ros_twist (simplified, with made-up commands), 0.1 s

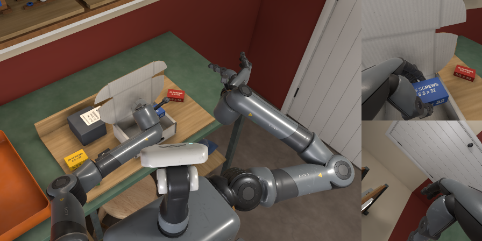R 428 -490 416, 97 -21 -9, -20 -98 5, 96, tips 17 -13 122, 29 106 124, 6 107 125, -18 107 121. L 580 -281 136, 6 -51 -86, -99 -13 1, 47, tips 16 -15 123, 26 -79 125, 6 -79 124, -13 -42 57. Base. Camera -198 208 1167, 50 -41 -76, -58 -81 6

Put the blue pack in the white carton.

right_twist: {linear: {x: 0.000, y: 0.000, z: 0.000}, angular: {x: 0.00, y: 0.00, z: 0.00}}
right_gripper: {position: 0.096}
right_thumb: {thumb_x: 0.000, thumb_y: 0.000, thumb_z: 0.000}
right_index: {index_x: 0.000, index_y: 0.000, index_z: 0.000}
right_middle: {middle_x: 0.000, middle_y: 0.000, middle_z: 0.000}
right_ring: {ring_x: 0.000, ring_y: 0.000, ring_z: 0.000}
left_twist: {linear: {x: 0.004, y: -0.006, z: -0.003}, angular: {x: 0.00, y: -0.04, z: -0.04}}
left_gripper: {position: 0.032}
left_thumb: {thumb_x: 0.000, thumb_y: 0.000, thumb_z: 0.000}
left_index: {index_x: 0.000, index_y: 0.000, index_z: 0.000}
left_middle: {middle_x: 0.000, middle_y: 0.000, middle_z: 0.000}
left_ring: {ring_x: 0.000, ring_y: 0.000, ring_z: 0.000}
cmd_vel: {linear: {x: 0.000, y: 0.000}, angular: {z: 0.00}}
